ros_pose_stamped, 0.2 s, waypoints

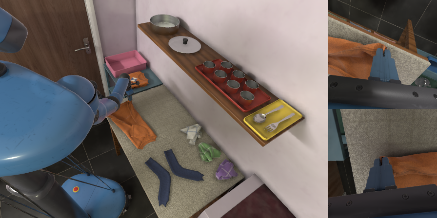R 684 -145 62, 10 -8 -99, -59 -81 0, 3. L 504 -10 66, -6 -26 -96, 57 78 -25, 2. Base. Camera -297 -578 1147, 66 10 -75, 23 -97 7
right_pose: {position: {x: 0.6836, y: -0.1454, z: 0.0623}, orientation: {x: 0.949, y: -0.308, z: 0.061, w: 0.021}}
right_gripper: {position: 0.0034}
left_pose: {position: {x: 0.5037, y: -0.0100, z: 0.0658}, orientation: {x: 0.302, y: 0.944, z: -0.134, w: 0.009}}
left_gripper: {position: 0.0024}
base: {forward: 0.0000, left: 0.0000, turn_left: 0.000}

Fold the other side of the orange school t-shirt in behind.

right_pose: {position: {x: 0.6859, y: -0.1430, z: 0.0478}, orientation: {x: 0.948, y: -0.308, z: 0.070, w: 0.024}}
right_gripper: {position: 0.0017}
left_pose: {position: {x: 0.5061, y: -0.0076, z: 0.0544}, orientation: {x: 0.302, y: 0.943, z: -0.141, w: 0.009}}
left_gripper: {position: 0.0016}
base: {forward: 0.0000, left: 0.0001, turn_left: 0.000}
